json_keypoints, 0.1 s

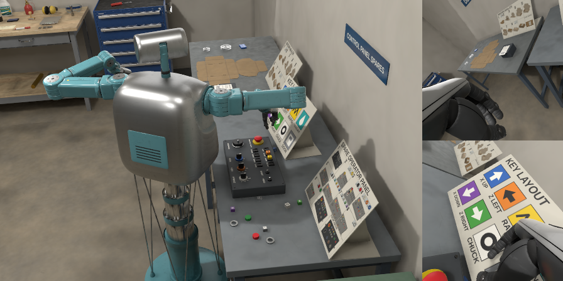R 464 -301 152, 0 0 -100, 94 -35 0, 14, tips 15 26 124, 15 67 125, 6 44 75. L 312 419 319, 0 0 -100, -100 -1 0, 8, tips 15 -35 125, 24 -58 125, 6 -59 126. Base. Camera -1421 -938 1304, 76 39 -53, 43 -90 -6
{"right": {"points": [464.0, -300.5, 271.8, 447.7, -294.9, 151.8, 479.8, -306.7, 151.7], "thumb": [15.0, 26.2, 124.2], "index": [15.3, 67.2, 125.2], "middle": [6.3, 43.7, 74.6]}, "left": {"points": [311.5, 418.8, 439.3, 297.8, 419.3, 319.2, 326.2, 419.5, 319.3], "thumb": [14.8, -35.1, 124.6], "index": [24.1, -58.4, 125.2], "middle": [6.3, -58.8, 125.7]}, "base": [0.0, 0.0, 0.000]}

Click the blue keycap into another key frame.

{"right": {"points": [466.3, -306.4, 267.8, 449.3, -303.5, 147.8, 482.9, -309.9, 147.7], "thumb": [15.0, 26.3, 124.0], "index": [15.1, 67.5, 125.2], "middle": [6.0, 43.1, 74.0]}, "left": {"points": [311.7, 419.0, 439.0, 297.8, 419.6, 319.0, 326.5, 419.7, 319.1], "thumb": [14.8, -34.5, 124.3], "index": [23.9, -59.1, 126.0], "middle": [6.3, -59.0, 125.7]}, "base": [-0.1, 0.0, 0.000]}
